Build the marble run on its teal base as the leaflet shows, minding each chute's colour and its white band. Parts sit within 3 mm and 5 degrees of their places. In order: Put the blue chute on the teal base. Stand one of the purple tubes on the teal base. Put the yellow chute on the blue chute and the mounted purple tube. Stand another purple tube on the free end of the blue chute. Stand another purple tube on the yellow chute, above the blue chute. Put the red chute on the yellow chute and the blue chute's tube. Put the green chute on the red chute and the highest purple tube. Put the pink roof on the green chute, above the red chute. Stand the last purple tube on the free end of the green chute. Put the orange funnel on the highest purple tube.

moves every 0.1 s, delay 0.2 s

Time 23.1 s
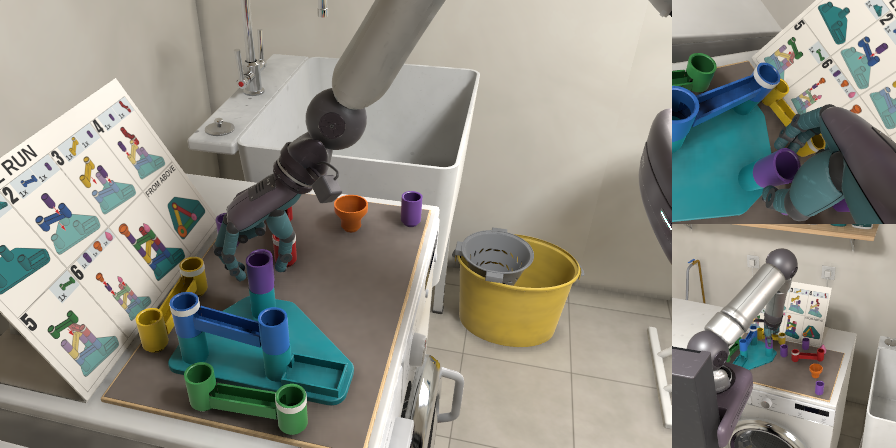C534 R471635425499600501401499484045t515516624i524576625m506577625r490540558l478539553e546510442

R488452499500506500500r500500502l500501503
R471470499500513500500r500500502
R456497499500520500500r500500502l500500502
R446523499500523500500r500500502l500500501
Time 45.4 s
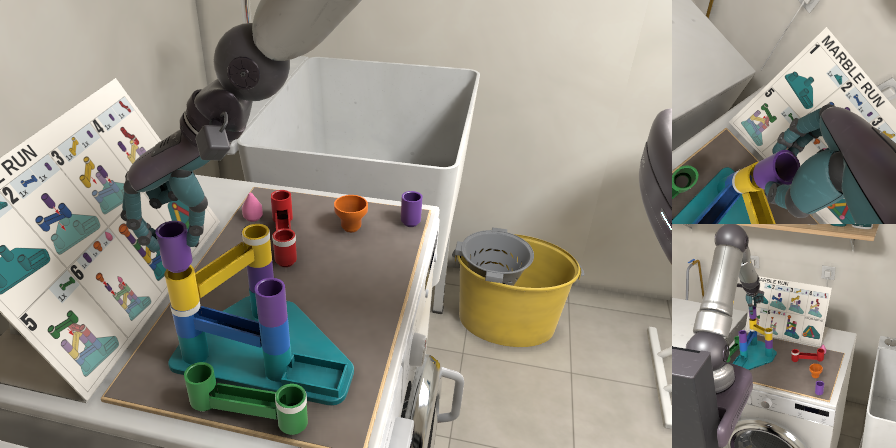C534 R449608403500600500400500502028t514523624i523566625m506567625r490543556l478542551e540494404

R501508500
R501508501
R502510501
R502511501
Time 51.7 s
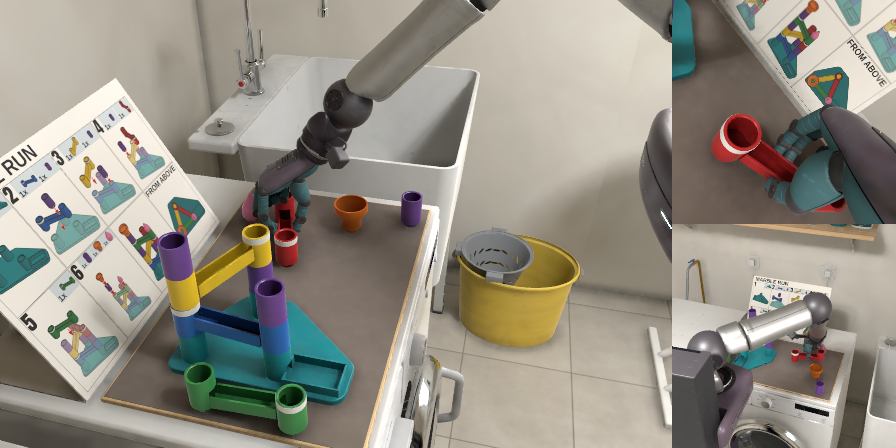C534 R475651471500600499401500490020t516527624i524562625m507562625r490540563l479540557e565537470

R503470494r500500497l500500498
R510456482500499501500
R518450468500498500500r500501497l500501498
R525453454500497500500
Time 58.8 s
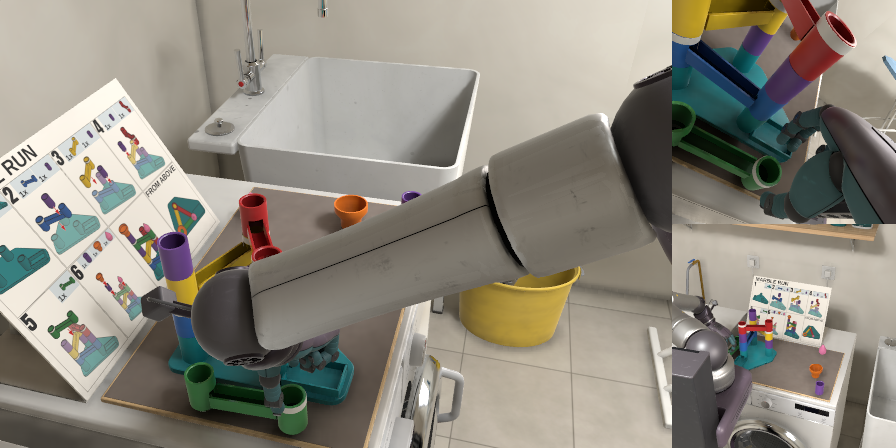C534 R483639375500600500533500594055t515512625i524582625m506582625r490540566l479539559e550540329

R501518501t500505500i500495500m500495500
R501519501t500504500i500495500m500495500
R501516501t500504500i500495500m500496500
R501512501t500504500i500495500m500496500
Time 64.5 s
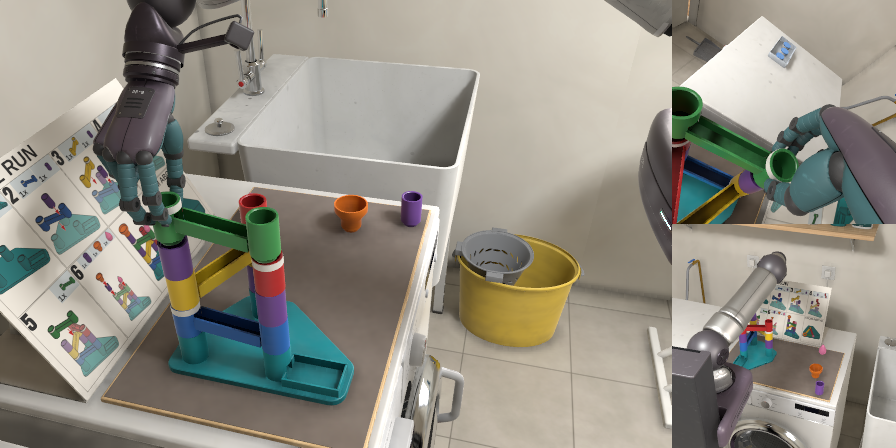C534 R449597404506600498471500404027t517525624i524567625m506568624r490543556l478542551e535519433

R502506500
hold
hold
R502500501
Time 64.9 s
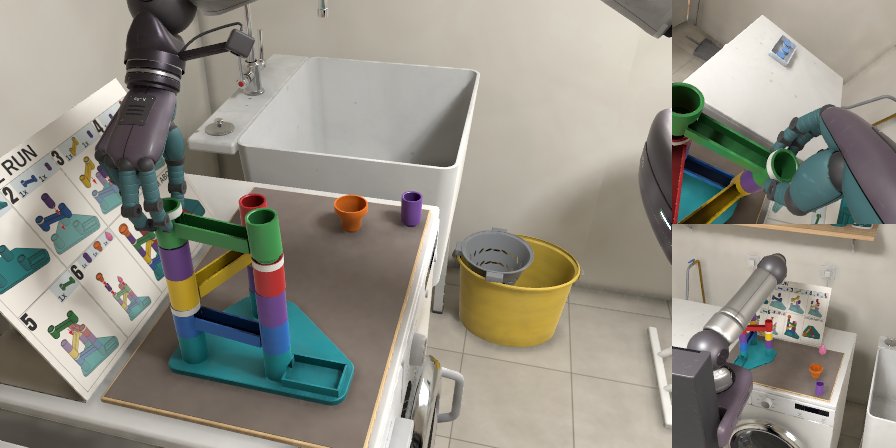C534 R449599404506600498471500404027t517525624i524567625m506568624r490543556l478542551e535520434

R502497501
R502493500
R502489500t502526491i497485495m499488496
R502487500
R501487500
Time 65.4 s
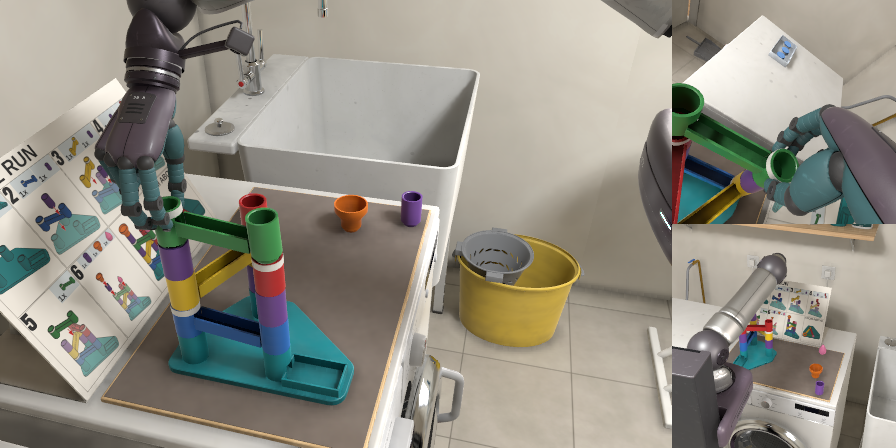C534 R449598404506600498471500404027t517525624i524567625m506568625r490543556l478542551e535520434

R501490500
hold
hold
Rt501526491
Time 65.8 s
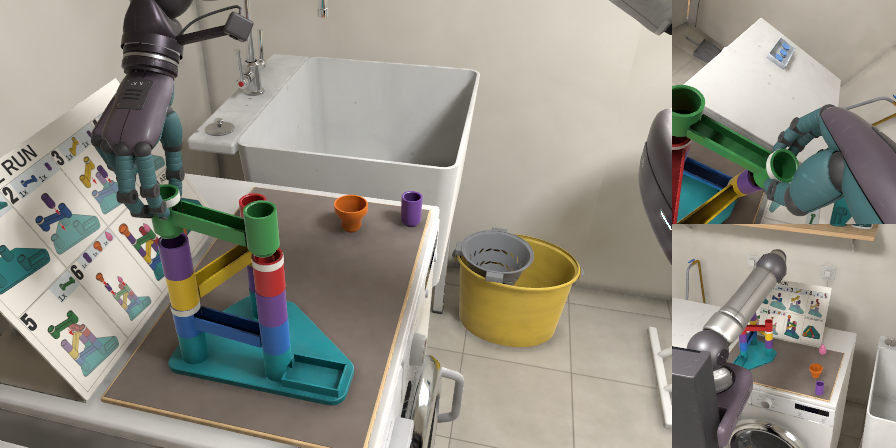C534 R449594404506600498471500404027t517525624i524567625m505568625r490543556l478542551e535518433

hold
hold
R501502500500498500500
R501504500500497500500
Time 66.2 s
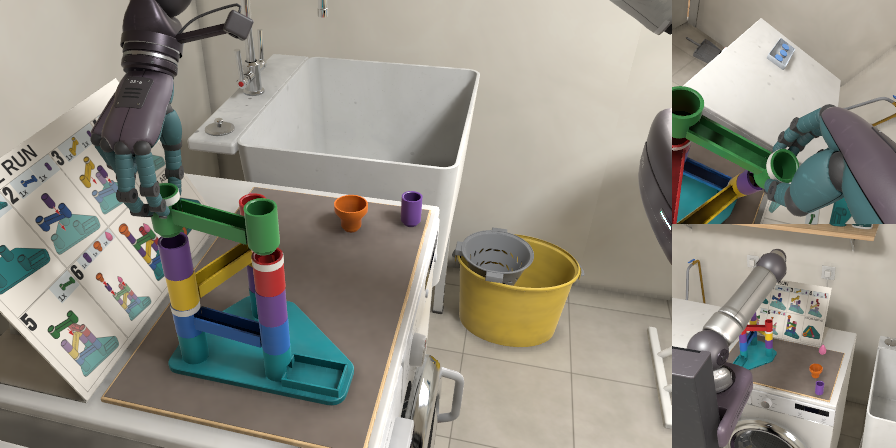C534 R449594404506600498471500404027t516525624i524567625m505568625r490543556l478542551e536518433

R501506500500496500500
R501505500500496500500
R502505500
R502505500
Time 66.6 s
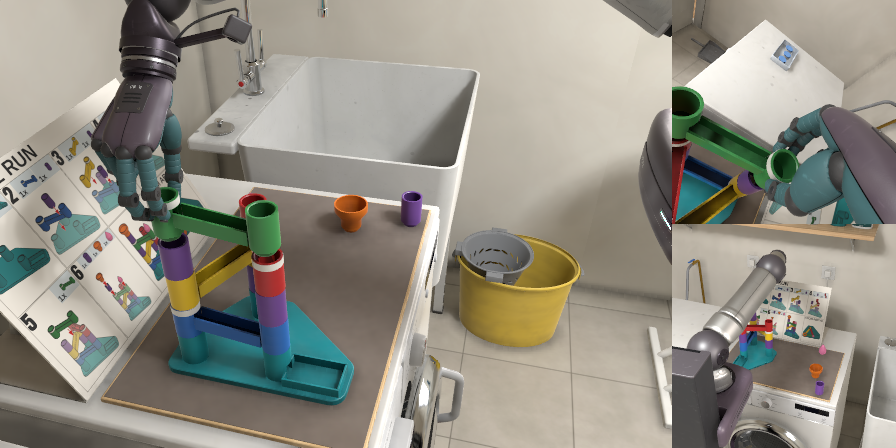C534 R449595404506600498475500403027t516525624i524567625m505568625r490543556l478542551e535520433

R502505500
R501506500t501526491
R501506500
R502506500
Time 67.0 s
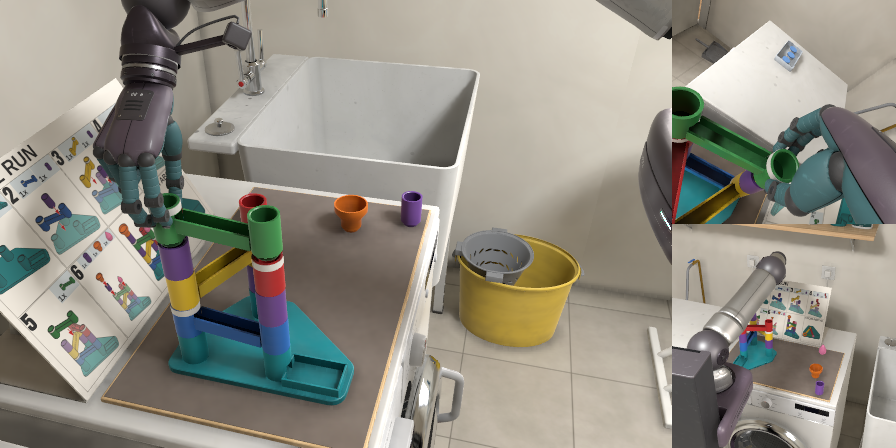C534 R449597404506600498476500403027t516525624i524567625m505568625r490543556l478542551e534521433

hold
R502502501
hold
hold
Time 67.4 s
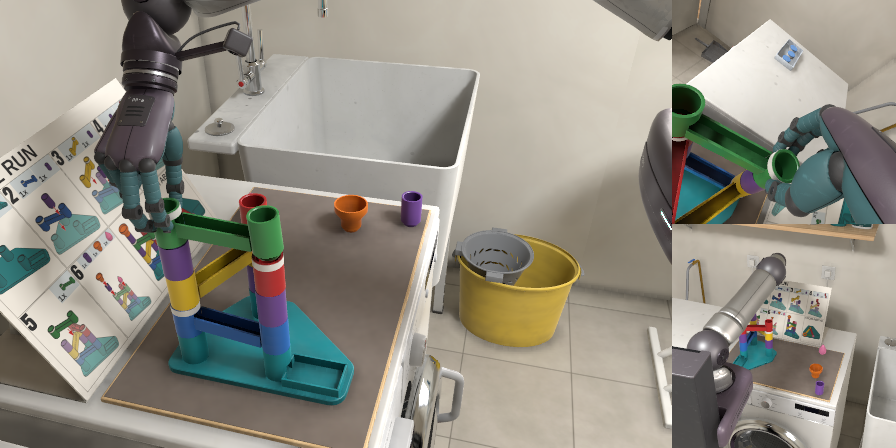C534 R449599404506600498476500403027t515525624i524567625m505568625r490543556l478542551e534522433

hold
R502499500
R502497500
R502493500
R502489500
R502486500
R502487500
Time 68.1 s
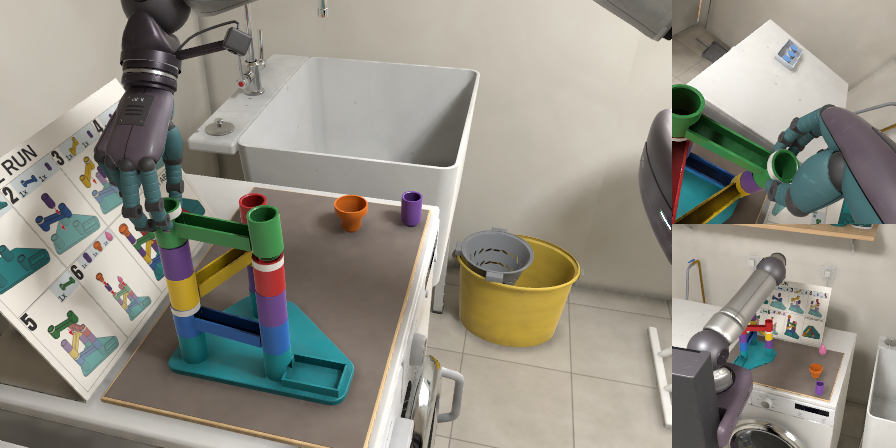C534 R449598404506600498476500403027t515525624i524567625m505568625r490543556l478542551e534522433

R501491500
R501495501
hold
hold
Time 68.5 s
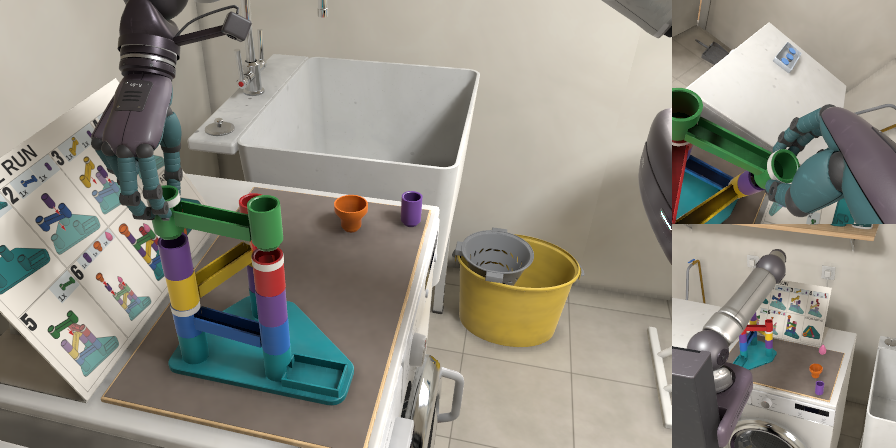C534 R449594404506600498476500403027t515525624i524567625m505568625r490543556l478542551e534520432

R502501500500501500500
R502503500500503501500
R502505500
R502505501500503501500
R502505501
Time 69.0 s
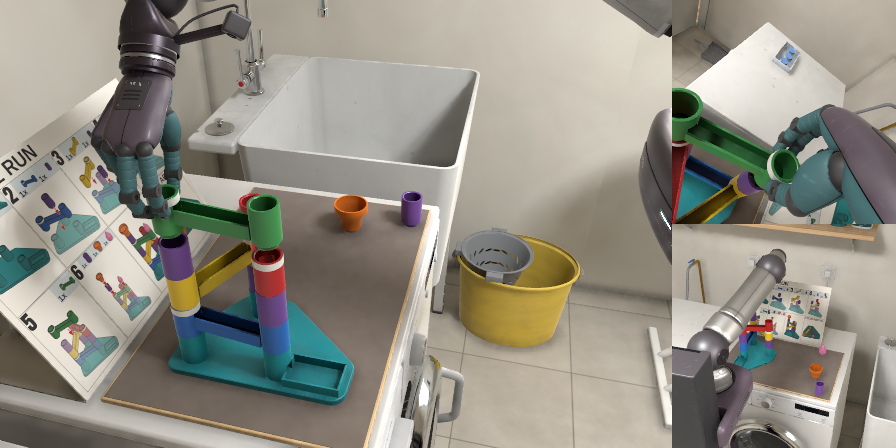C534 R449594404506600498475500403027t515525624i524567625m505568625r490543556l478542551e535519433

R502505500
R501505500
R501505500
R501506500
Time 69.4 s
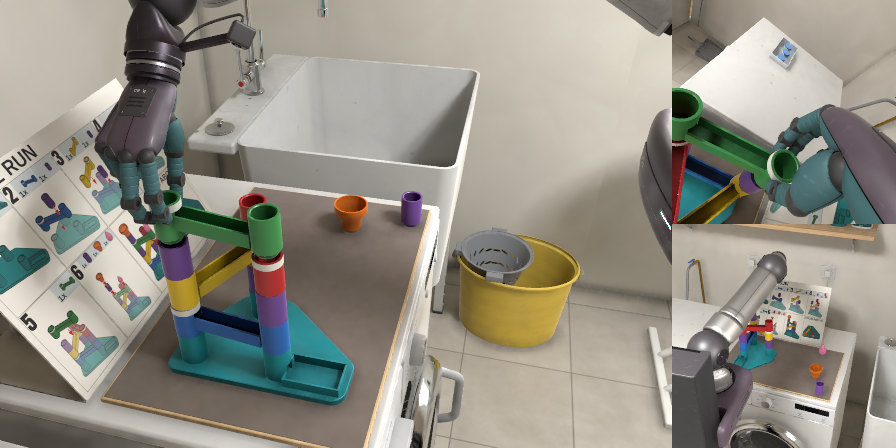C534 R449597404505600498473500404027t515525624i524567625m505568625r490543556l478542551e535519434

R502506500
hold
hold
hold
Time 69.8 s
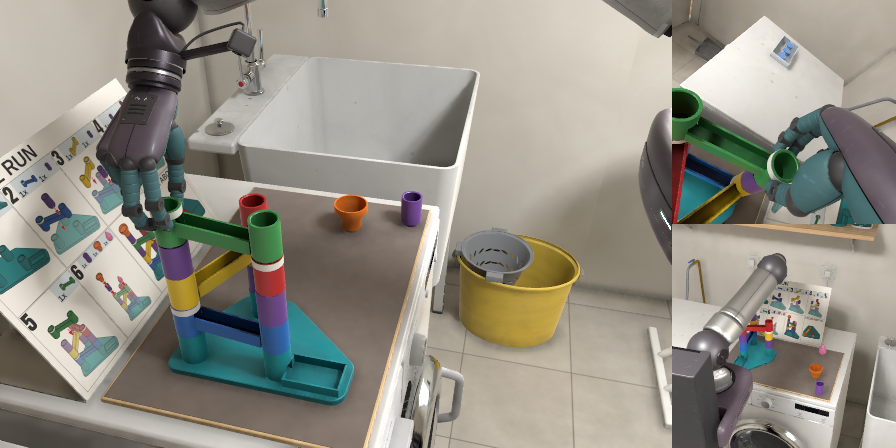C534 R449599404505600498473500404027t515525624i524567625m505568625r490543556l478542551e535520434

Rt500513497i499493498m500494498
Rt501500500i500499500m500499500
R501499500t500498500i500502500m500502500
Rt500496500i500504500m500504500
R501498500t500491500i500511500m500511500r500499502l500499501
R502495500t500488500i500514500m501514500r500500504l501497503
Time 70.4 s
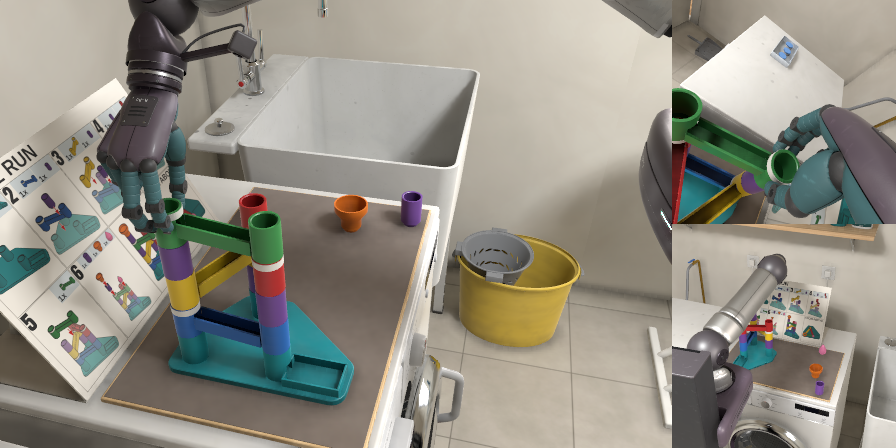C534 R449599404505600498473500404031t515523624i524568625m505570625r490543556l478542551e535520434

R502482500t500492500i500510500m501508500r500499504l501498505
R502467503500502500500i500504500r500497504
R503456515500509501500r500498504
R505456530500517501500r500499505l500500502
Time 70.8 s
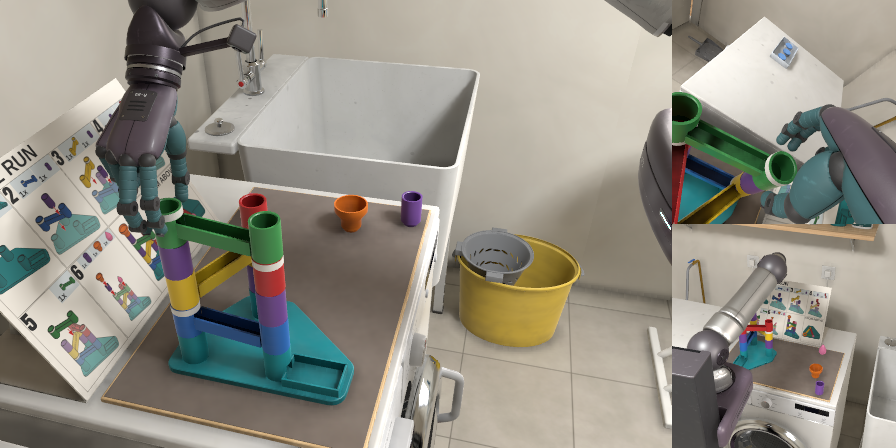C534 R450596404505600498473500404055t515512624i524582625m506582625r490542560l478539555e535519434

R508480549500526501500
R509508561500533501500l500500502
R510531567500536501500r500500501
R509540566501537501500l501500502
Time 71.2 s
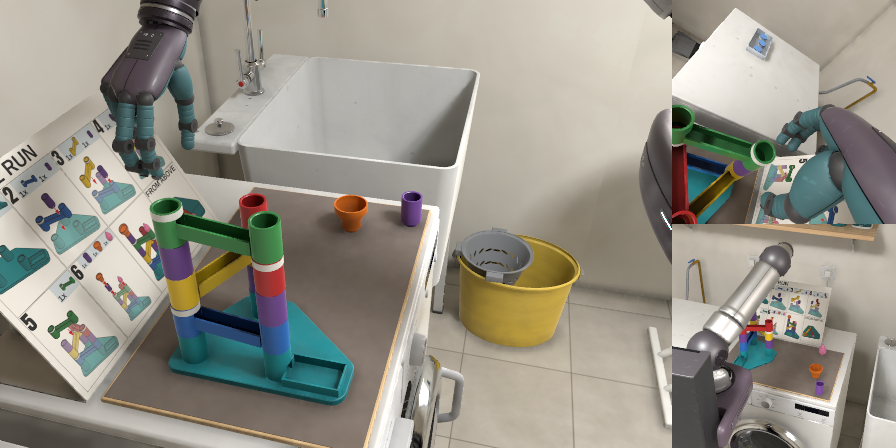C534 R451585415504600498453500412055t515512624i524582625m506582625r490540565l478539557e542510437

R510543565501536501500
R510543564502536501500
R510543564502536501500
R509543564502536501500
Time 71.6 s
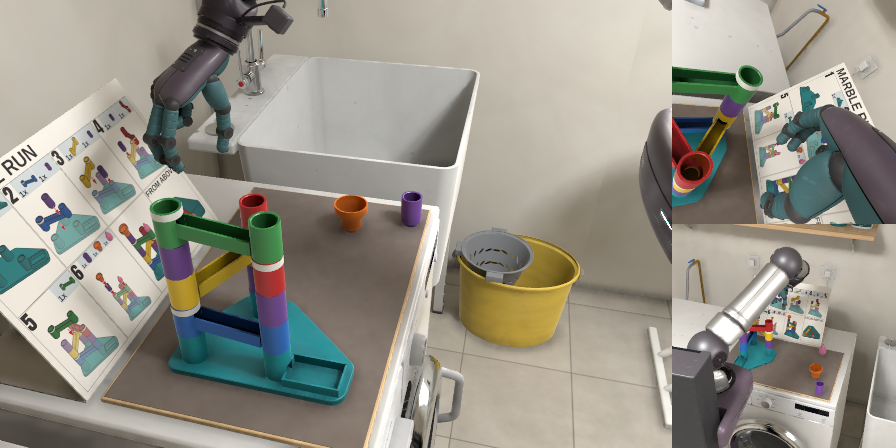C534 R454600441502600497416500445055t515512624i524582625m506582625r490540566l479539559e552508447

R509543565502536500500
R509543565502536500500
R509544564502536500500
R508543563502535501500
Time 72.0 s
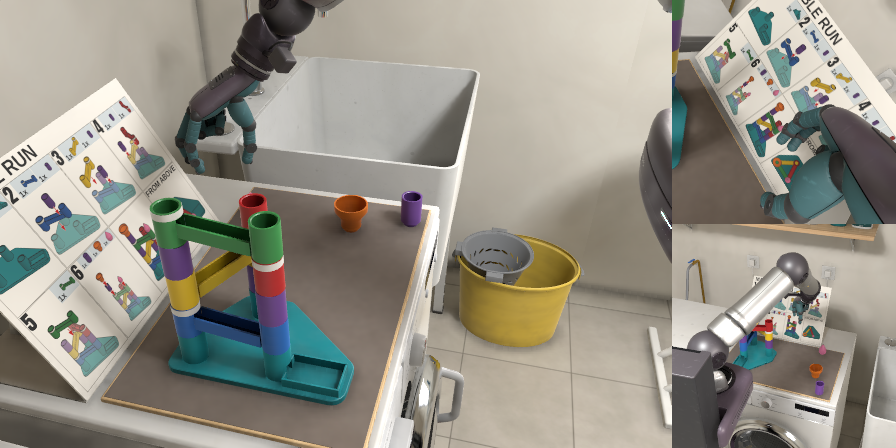C534 R457614461501600498402500480055t515512624i524582625m506582625r490540566l479539559e553511450

R507541558502533500500
R506538550502529500500
R504534534502520500500
R502529519501511500500
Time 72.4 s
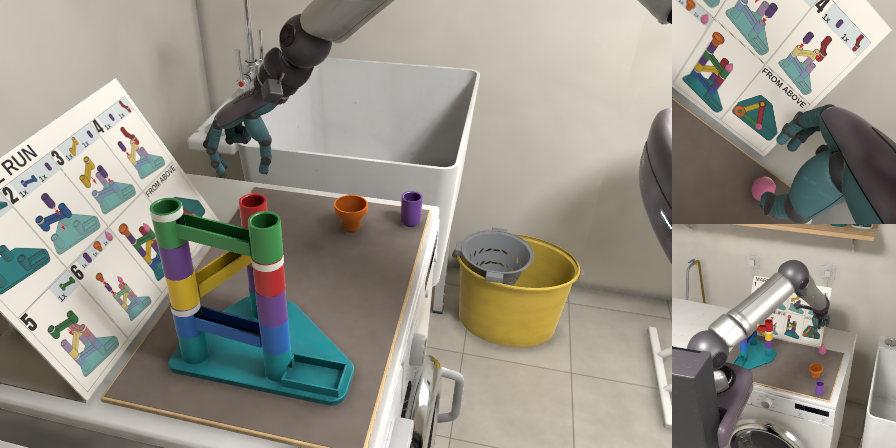C534 R460629482500600499402500522055t515512624i524582625m506582625r490540566l479539559e549518451

R501519507501505500500
hold
hold
hold
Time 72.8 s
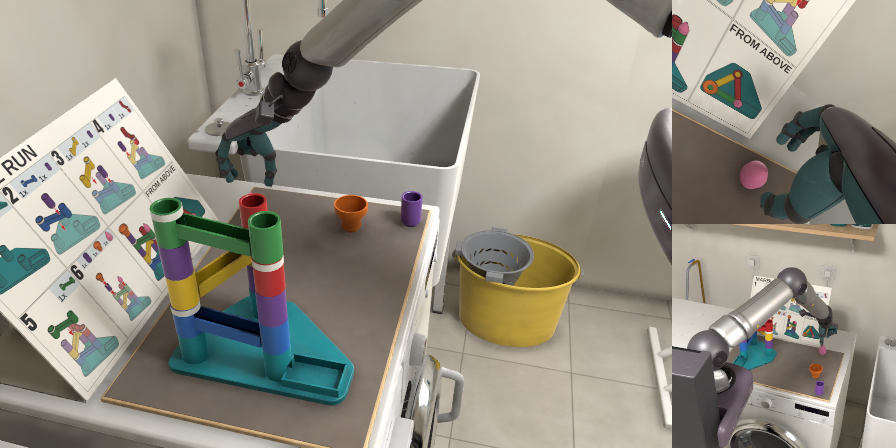C534 R460638490500600500407500536055t515512624i524582625m506582625r490540566l479539559e544526450

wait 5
R501499499
hold
hold
R500510499t500505500i500495500m500495500
R500522498
R500533498t500505500i500495500m500495500
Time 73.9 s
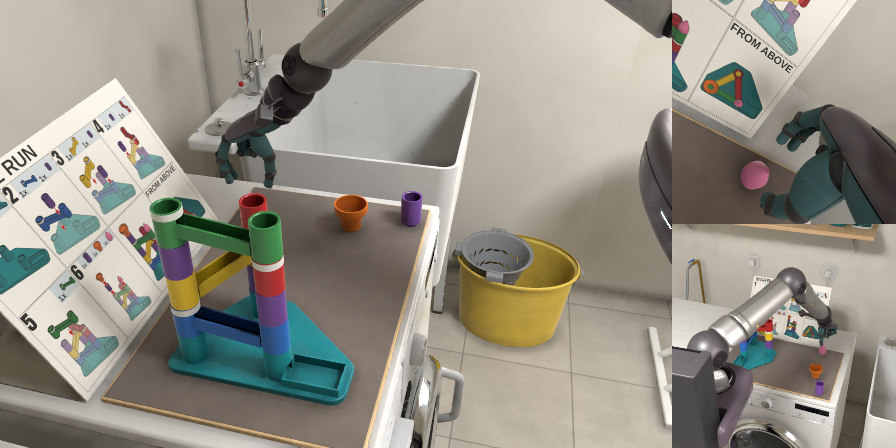C534 R460638490500600500407500536055t515512624i524582625m506582625r490540566l479539559e543527450

R500534499500499501500t500504500i500495500m500496500
R501529500t500504500i500495500m500496500
R502521500t500504500i500495500m500496500
R501511499t500504500i500495500m500496500
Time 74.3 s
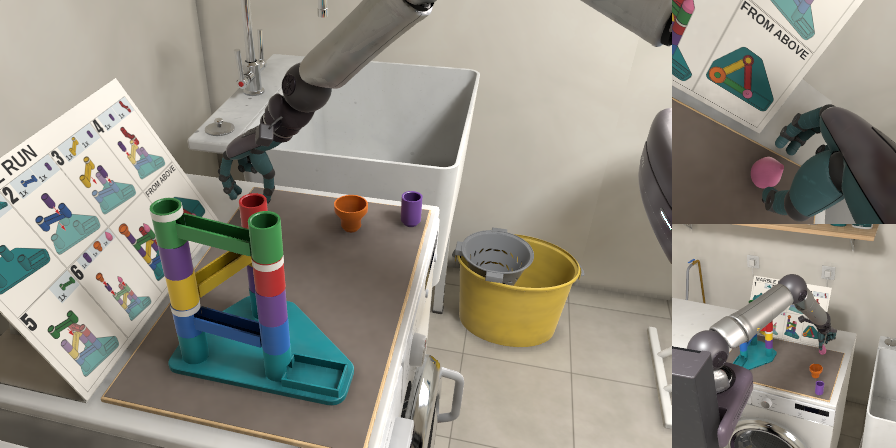C534 R460648489500600500407500536043t515517624i524576626m506576625r490540566l479539559e542534451

Rt500504500i500495500m500496500
Rt500504500i500494500m500496500
R501499499t500501500i500497500m500496500
Rt500499500i500500499m500496501
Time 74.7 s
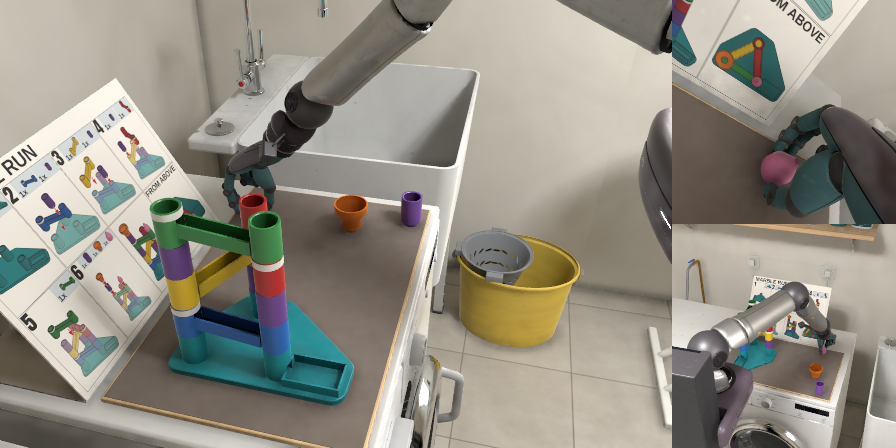C534 R460653489500600500406500535032t515522624i524569626m506570625r490540566l479539559e542539453

Rt501507499i499496499m500499500
Rt502517496i499491498m500495498r500500498l500500498
Rt502521495i499490498m500494497r500500497
Rt502519495m500493497r500500497l501500497
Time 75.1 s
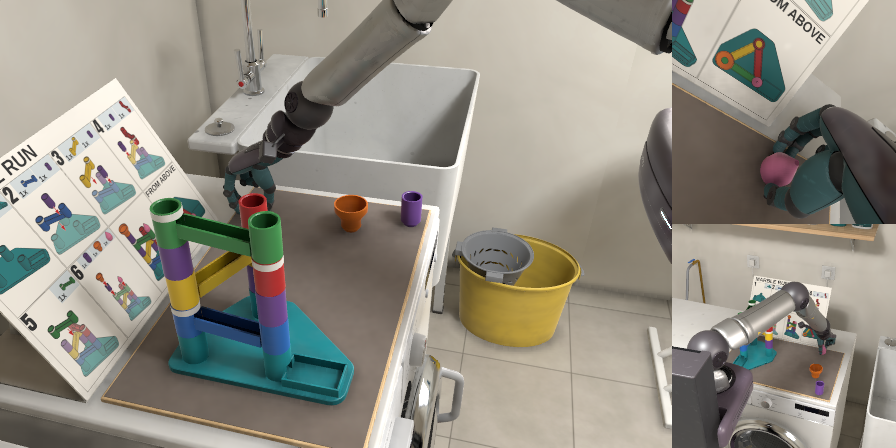C534 R460653489500600500406500535031t515522624i524567625m506568626r490540566l479539559e542539453

R501497500t502519495i498489497m500492497r500500497
R501484500t502520495m500491497r500500497l501501498
R501466500i498488497r500500497l500500498
R501445499t502521495r500500497l500500498
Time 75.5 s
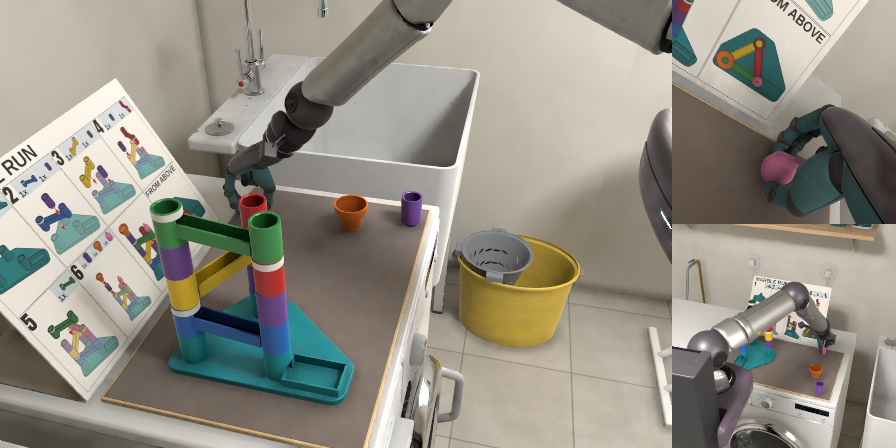C534 R460653489500600500406500535029t515524624i524567626m506568625r490540563l479539556e543539453

R501432495l500500498
R504428484t502522494r500501497l500501498
R507431470t502523493i498487496m499490496l500501498
R510441453t503525493i498486496m499489496
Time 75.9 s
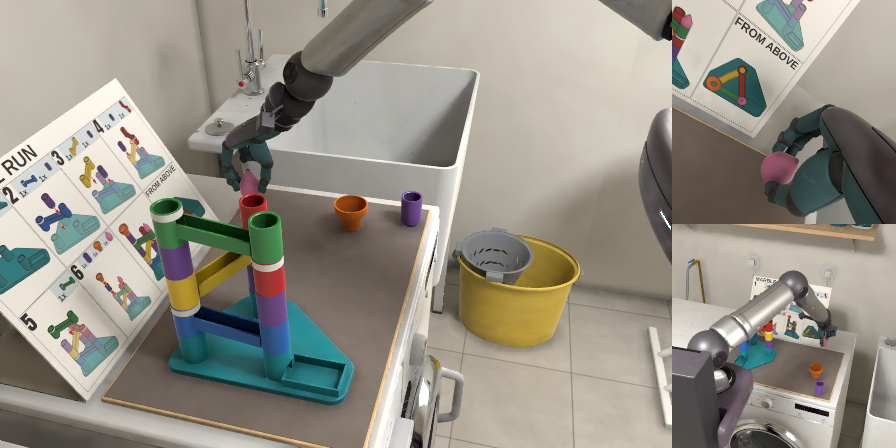C534 R460638489499600500406499535028t515524624i524567626m507568625r490540559l479540554e544526450

R512450442t503526492r500501499l500501499
R514460433
R515466430r500501499l500501499
R516470428r499501499
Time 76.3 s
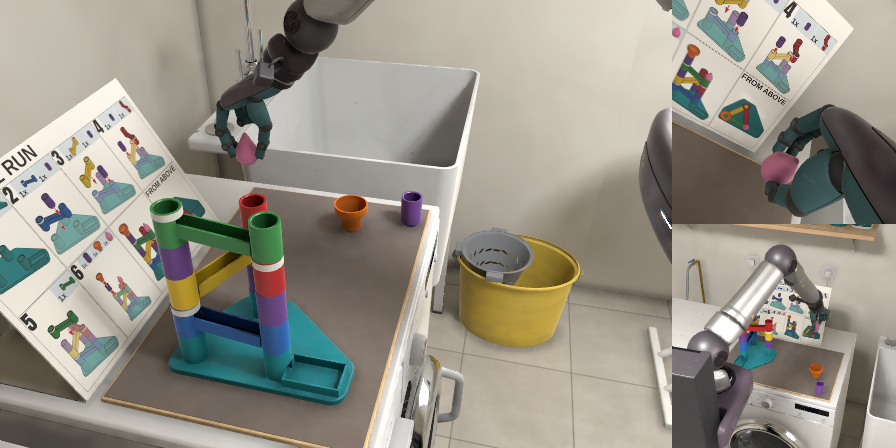C534 R462617476499600500406499535028t515524624i524567626m506568625r490541557l478541552e547505439

R515470428
R515470428
R515470428
R516471428
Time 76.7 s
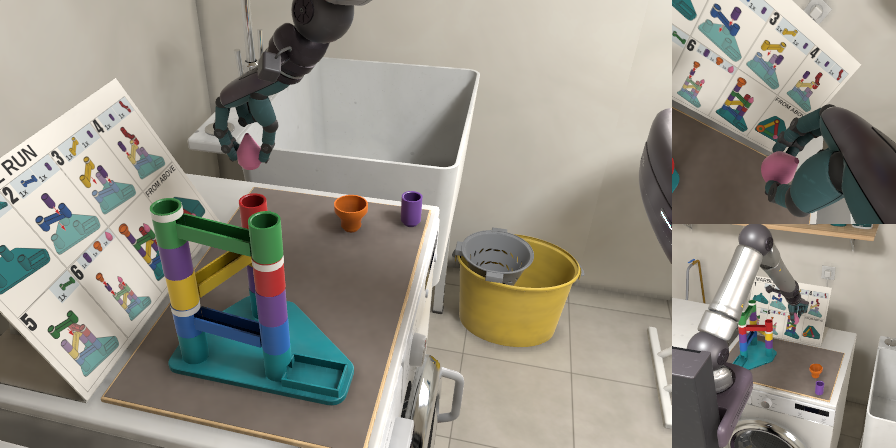C534 R467605451499600501406499535028t515524624i524567626m506568625r490542556l478542551e550489420

R516470428
R515470429
R515470429
R514473433
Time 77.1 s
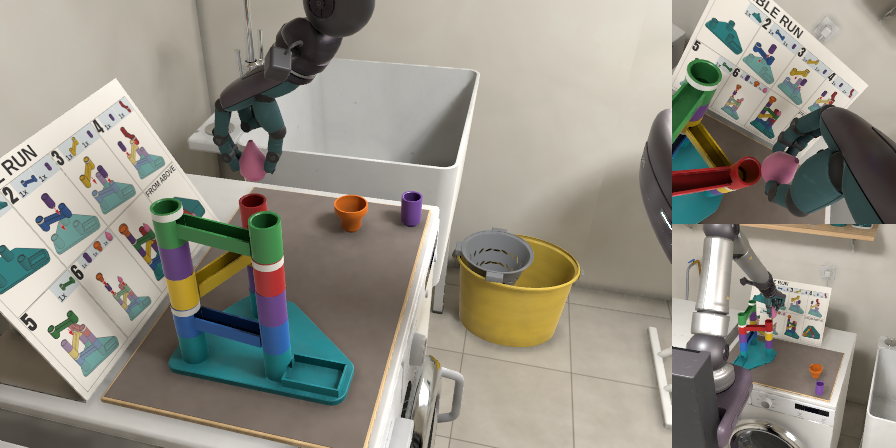C534 R473594423499600500407499535028t515524624i524567626m506568625r490542556l478542551e558478390

R513478440
R510492456
R507505472
R503510487
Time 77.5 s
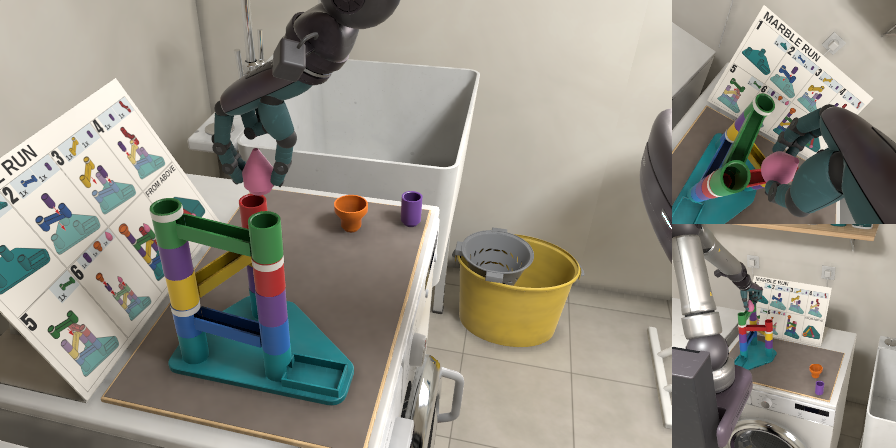C534 R477586402499600500407499536028t515524624i524567626m506568625r490542556l478542551e567476374

hold
R501501499
hold
hold
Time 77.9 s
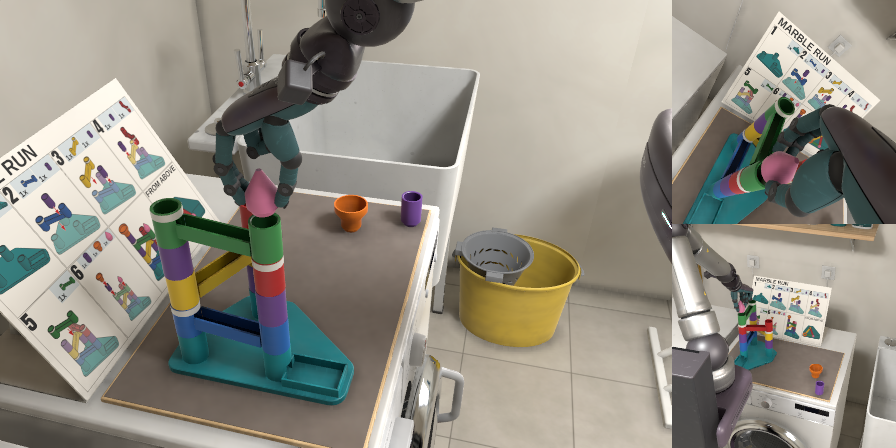C534 R478588395500600500407499535028t515524624i524567626m506568625r490542556l478542551e568477367

hold
hold
R501499502
R502500502
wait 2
